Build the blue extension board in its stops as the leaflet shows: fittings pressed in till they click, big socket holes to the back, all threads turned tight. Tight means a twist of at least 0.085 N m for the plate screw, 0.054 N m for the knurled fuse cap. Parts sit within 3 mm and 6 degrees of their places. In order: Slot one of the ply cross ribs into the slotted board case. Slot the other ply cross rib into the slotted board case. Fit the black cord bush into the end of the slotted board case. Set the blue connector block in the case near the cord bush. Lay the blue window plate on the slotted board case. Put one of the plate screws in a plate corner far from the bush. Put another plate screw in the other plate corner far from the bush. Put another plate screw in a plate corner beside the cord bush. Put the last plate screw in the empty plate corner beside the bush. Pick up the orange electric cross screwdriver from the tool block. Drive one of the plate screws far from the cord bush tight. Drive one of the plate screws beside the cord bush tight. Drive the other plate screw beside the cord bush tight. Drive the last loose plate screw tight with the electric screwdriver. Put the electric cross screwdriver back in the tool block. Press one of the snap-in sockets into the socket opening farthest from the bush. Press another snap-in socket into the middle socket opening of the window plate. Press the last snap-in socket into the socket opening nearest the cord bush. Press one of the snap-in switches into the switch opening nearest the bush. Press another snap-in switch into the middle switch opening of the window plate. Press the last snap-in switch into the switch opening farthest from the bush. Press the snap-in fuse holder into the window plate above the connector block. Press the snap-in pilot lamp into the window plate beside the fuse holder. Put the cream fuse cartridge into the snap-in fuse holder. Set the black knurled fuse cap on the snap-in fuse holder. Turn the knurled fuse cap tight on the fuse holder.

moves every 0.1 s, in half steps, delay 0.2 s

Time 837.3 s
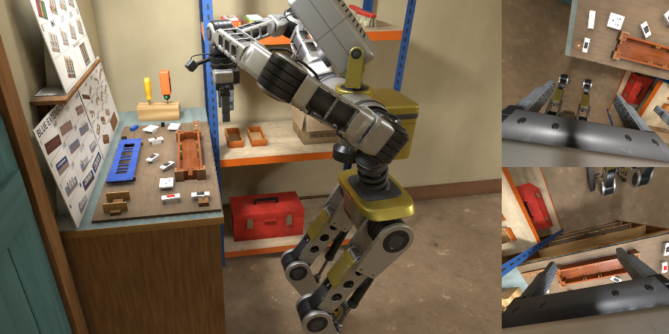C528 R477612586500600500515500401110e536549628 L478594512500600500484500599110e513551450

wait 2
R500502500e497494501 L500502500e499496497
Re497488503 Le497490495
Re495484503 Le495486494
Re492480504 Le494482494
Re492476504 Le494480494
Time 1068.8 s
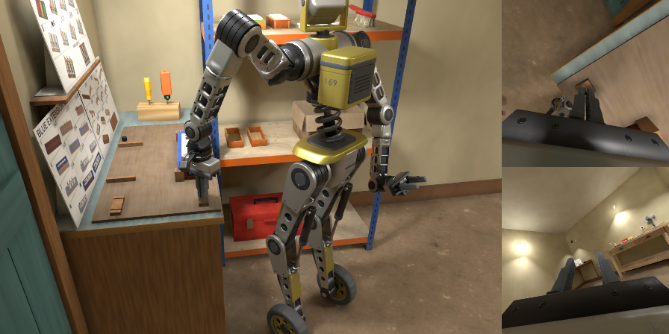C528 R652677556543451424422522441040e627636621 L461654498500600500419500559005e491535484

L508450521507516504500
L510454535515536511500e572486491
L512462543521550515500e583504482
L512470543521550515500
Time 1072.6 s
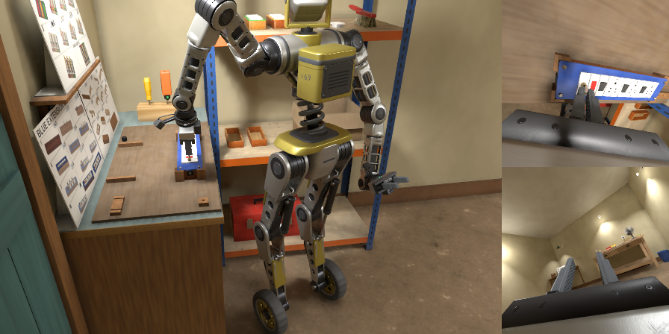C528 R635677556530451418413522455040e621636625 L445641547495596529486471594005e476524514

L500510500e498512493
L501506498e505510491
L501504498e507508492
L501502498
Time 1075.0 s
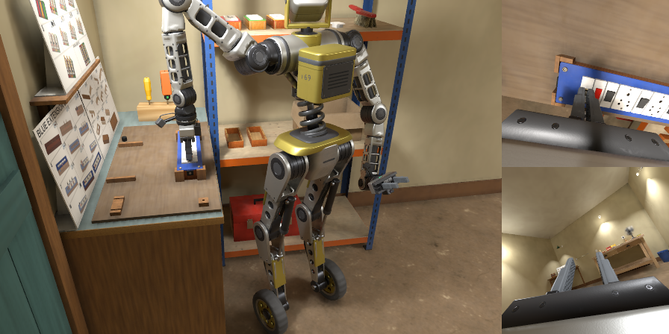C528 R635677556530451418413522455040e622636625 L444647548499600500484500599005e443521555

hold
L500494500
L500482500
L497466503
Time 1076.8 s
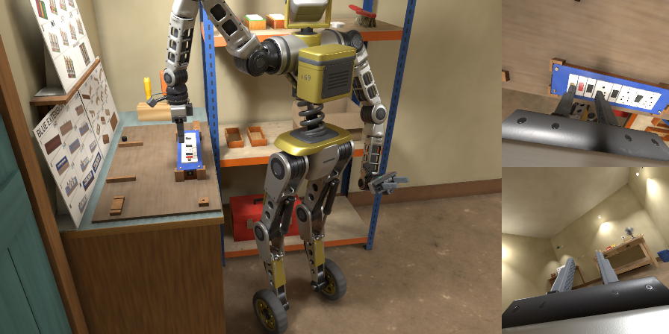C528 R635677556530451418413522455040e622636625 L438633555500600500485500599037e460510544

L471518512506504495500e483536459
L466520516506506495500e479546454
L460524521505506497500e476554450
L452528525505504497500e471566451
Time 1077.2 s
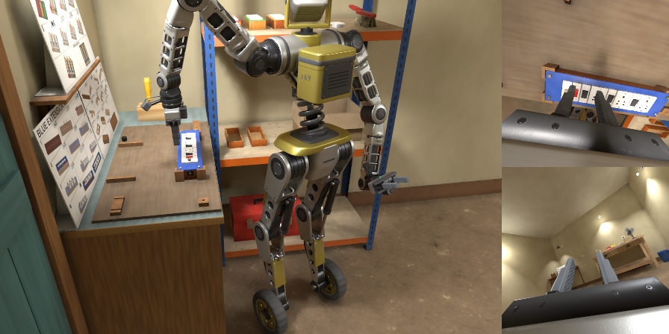C528 R635677556530451418413522455040e622636625 L433636557503600504487497599037e458515536

L446528531505504497500e468576454
L440528538504506499500e466586462
L436528545e462594473
L434526551502502501500e461598484
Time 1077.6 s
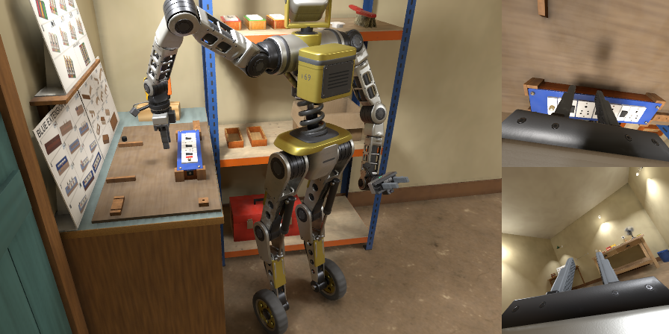C528 R635677556530451418413522455040e621635625 L422642563505600507491493599037e452529526

L432522556501502503500e461598496
L432518563499500504500e458598514
L434512570e458592529
L439506573497498503500e460582540
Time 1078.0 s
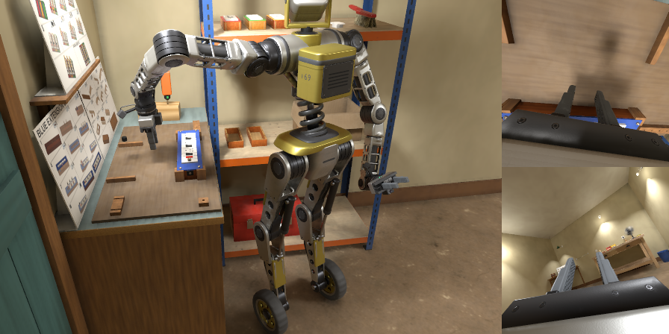C528 R635677556530451418413522455040e621635625 L407647575505600508493492599037e443550522

L446498573496496505500
L452490573496494505500
L459486571494494505500
L467484565495494503500e475542559
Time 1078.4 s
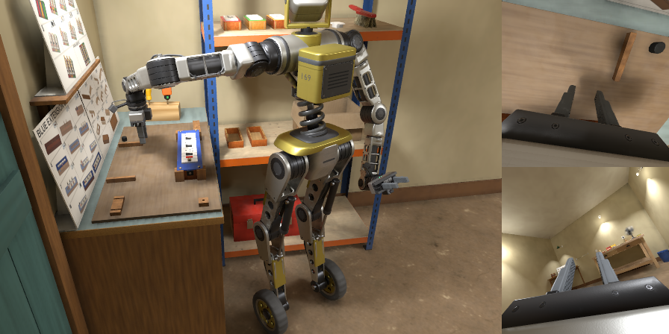C528 R635677556530451418413522455040e621636625 L395648590503600506491495599037e435569530

L475480559495496503500e478522558
L480478550495496503500e484518550
L486482539
L491488529497496501500
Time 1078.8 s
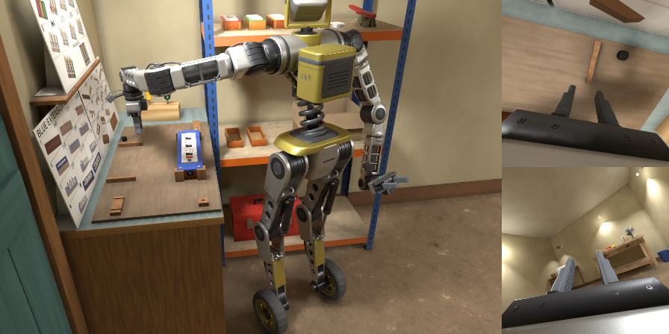C528 R634677556530451418413522455040e621636625 L388644604501600502487498599037e429578543

L494490519
L497494510
hold
hold
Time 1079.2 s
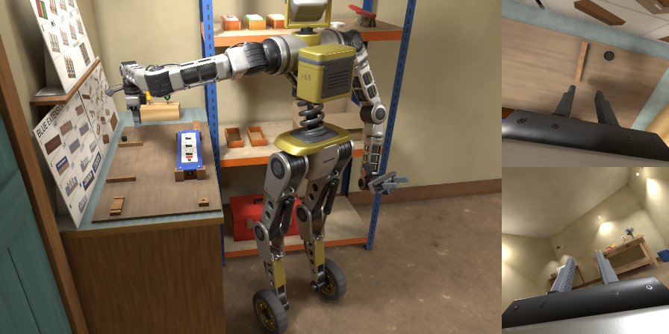C528 R635677556530451418413522455040e621636625 L386641610500600500484500599037e427581550

L481510507
L459520517
L438528525
L426532529
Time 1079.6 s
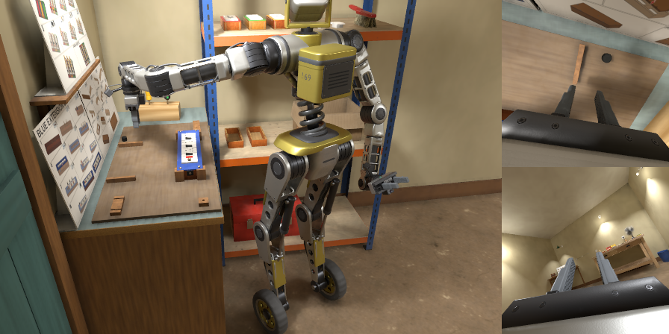C528 R635677556530451418413522455040e621636625 L383642611500600500485500599037e427582552

L436534524
L455532517
L474522509
L488510505
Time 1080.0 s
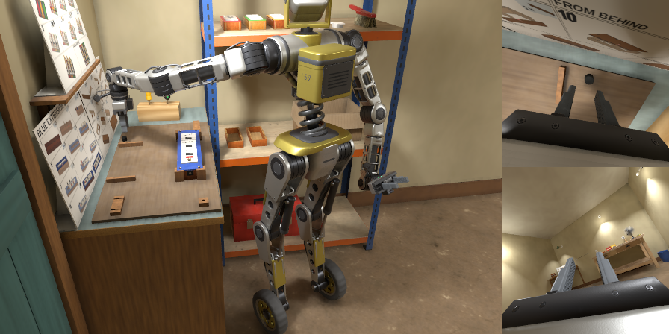C528 R634677556530451418413522455040e621636625 L370649616501600500485500599037e425586569

hold
hold
L501514498
L501530496
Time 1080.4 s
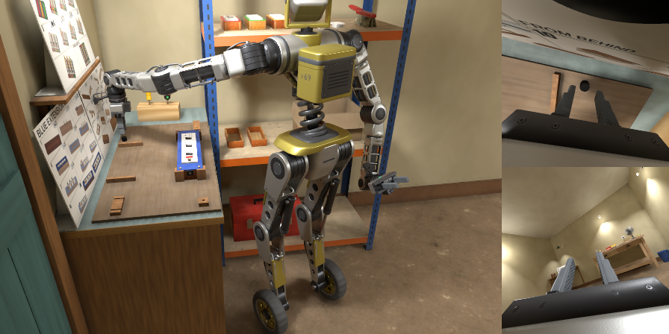C528 R635677556530451418413522455040e621636625 L367651617500600500485500599037e426587576

L503536499
L500532500
L500520500
L500508500
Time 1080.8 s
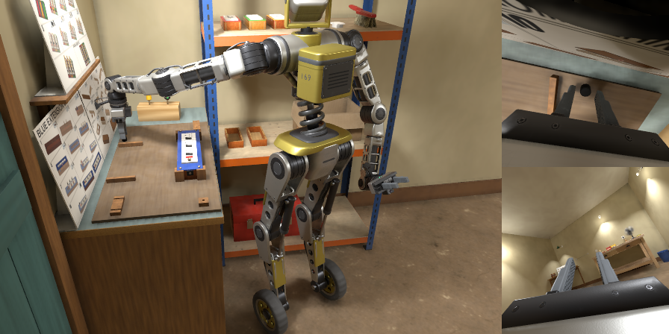C528 R635677556530451418413522455040e621636625 L368657617500600500485500599037e427589577

hold
L500500500500500500463
hold
hold
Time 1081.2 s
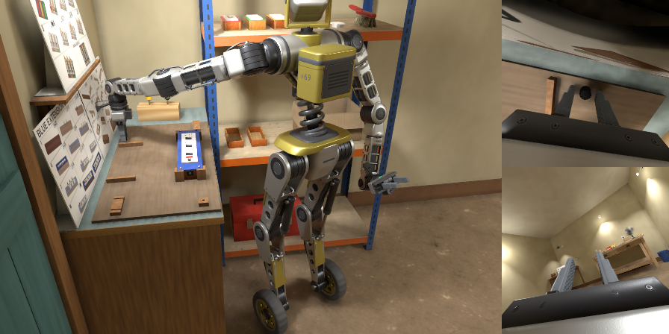C528 R635677556530451418413522455040e621636625 L368659617500600500485500599037e427590578

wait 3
L500492500
L501482498
L510472488500494500500
L524466478499484497500
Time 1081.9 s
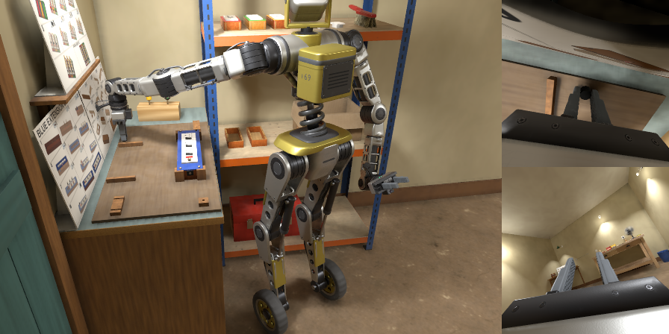C528 R635677556530451418413522455040e621636625 L368658617500600500485500599020e427589578

L544472459499464496500
L564482444498442493500
L573488433499432491500
L578488430499430489500
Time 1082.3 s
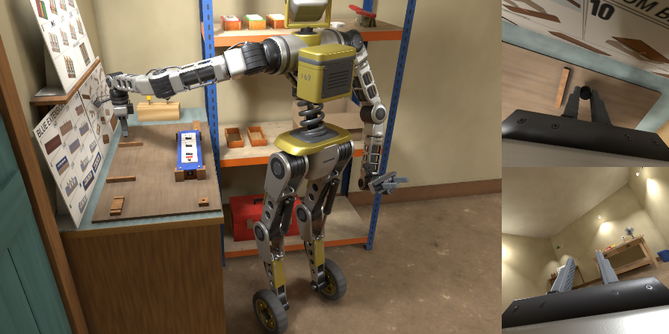C528 R635677556530451418413522455040e621636625 L373652612501600500471501596020e426587565

L579488428499430489500
L579488428499430489500
L579488428499430489500
L578488430499430491500
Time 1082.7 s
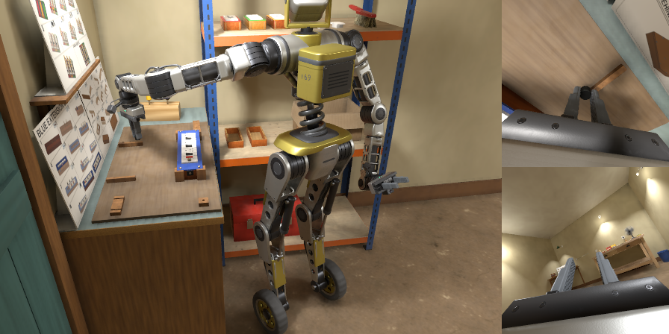C528 R635677556530451418413522455040e621636625 L389649597507600500428505569019e430579542

L578488430499430491500
L578488430499430489500e548420446
L578488430499430489500e555422450
L577488430499432491500e559424458
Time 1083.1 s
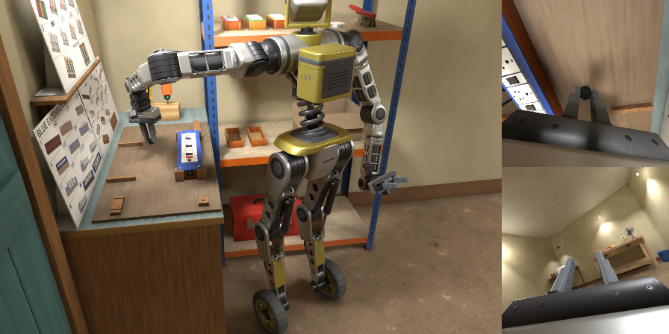C528 R635677556530451418413522455040e621636625 L406647582512599504404510525019e438562526

L577488430499432491500e563426465
L577488430499432491500e568430471
L576486432497432491500e570438476
L573488433497432491500
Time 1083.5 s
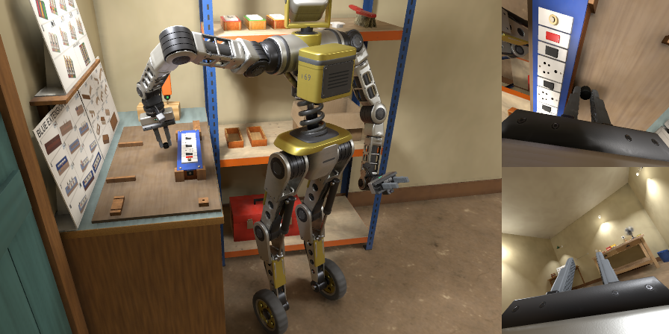C528 R635677556530451418413522455040e621635625 L423644567514598511405517474019e451545516

L562490444499436491500
L547494456498444493500
L533510468499466496500
L522524477
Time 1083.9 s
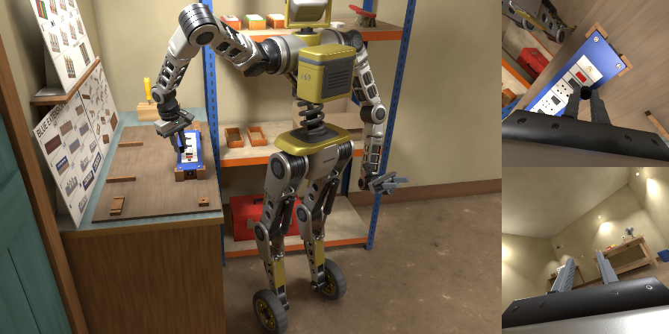C528 R635677556530451418413522455040e621636625 L439641553514598516431521431019e466533512

L512518489
L503506497
hold
hold
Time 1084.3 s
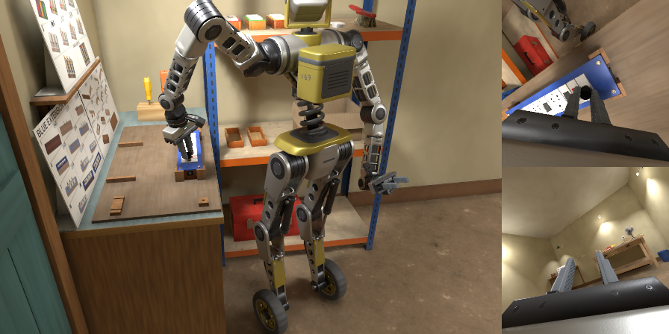C528 R635677556530451418413522455040e621636625 L444644548513597518443523421019e469531512

L498504499
L500508500
L500510500
hold
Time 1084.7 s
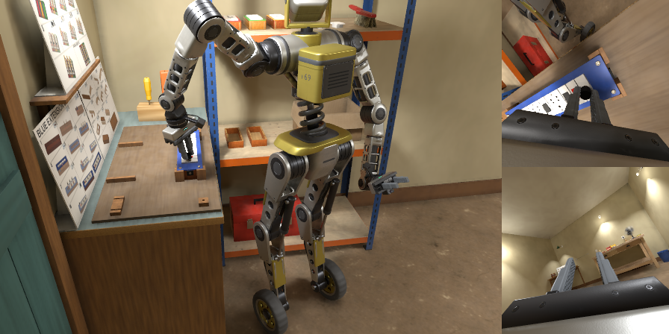C528 R635677556530451418413522455040e621636625 L444645548513597518442522421019e468531512

L502504501
L501500503499500502500
L501500503500500500500
L501500503
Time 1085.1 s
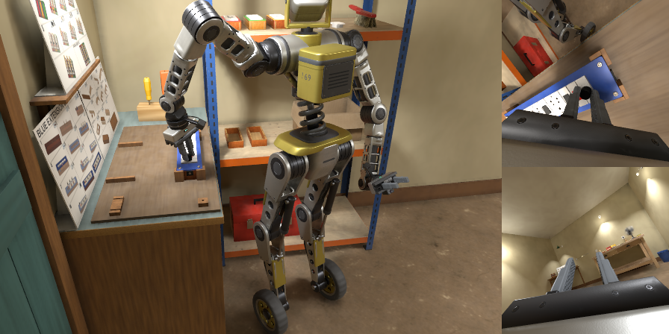C528 R635677556530451418413522455040e621636625 L444646548513598518442522421020e467532512

hold
hold
hold
hold
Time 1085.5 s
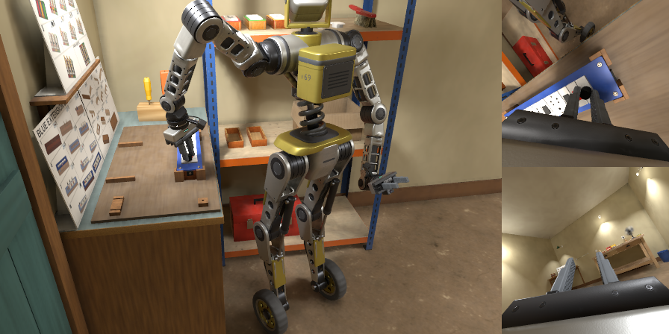C528 R635677556530451418413522455040e621636625 L444646548513598518442522421020e467532512

hold
L500502500492500506500
L498502499484500512500
L498504499481500515500
L500504500481500515500
